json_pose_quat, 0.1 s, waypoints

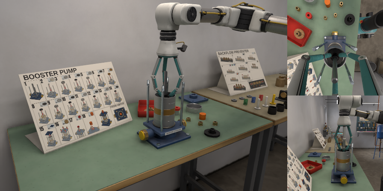R 487 207 187, 0 0 -100, -82 57 0, 30, tips 0 -22 199, 18 10 199, -19 11 199. Camera -149 811 458, 75 -58 -31, -61 -79 1
{"arm": {"position": [0.487, 0.207, 0.187], "rotation": [0.000, 0.462, -0.887, -0.001], "gripper": 0.030, "thumb": [0.000, -0.022, 0.199], "index": [0.018, 0.010, 0.199], "middle": [-0.019, 0.011, 0.199]}}

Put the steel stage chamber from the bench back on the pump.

{"arm": {"position": [0.487, 0.208, 0.231], "rotation": [-0.001, 0.462, -0.887, -0.001], "gripper": 0.054, "thumb": [0.000, -0.036, 0.199], "index": [0.031, 0.018, 0.199], "middle": [-0.031, 0.018, 0.199]}}
